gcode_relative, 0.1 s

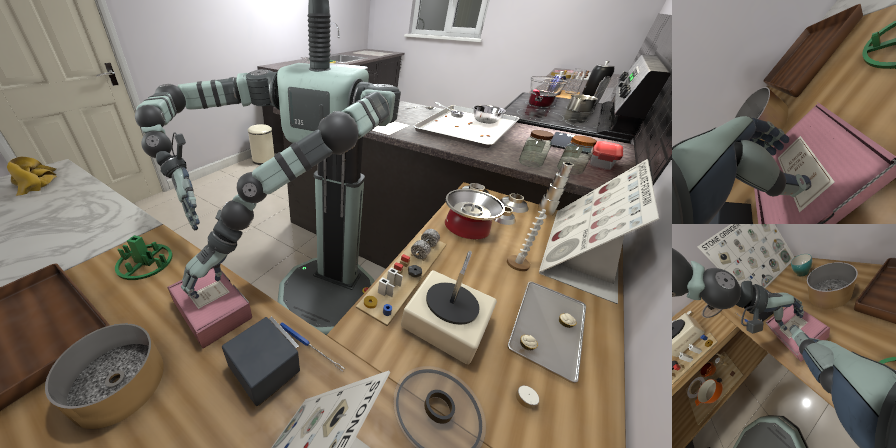R 473 -115 210, -49 72 -49, 83 22 -51, 24, tips 47 87 62, 22 118 84, 4 129 86, -15 122 82. L 641 -13 90, -1 -11 -99, -93 35 -3, 49, tips 12 -9 105, 18 -71 105, 3 -70 105, -10 -71 102. Base. Camera 982 496 651, -74 -34 -58, -43 90 2

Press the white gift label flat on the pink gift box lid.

T1 G91 G1 X0.0 Y0.0 Z0.0 A0.0 B0.0 C0.0 S23.4
T2 G91 G1 X1.7 Y-0.6 Z-4.6 A0.5 B1.8 C0.0 S49.3
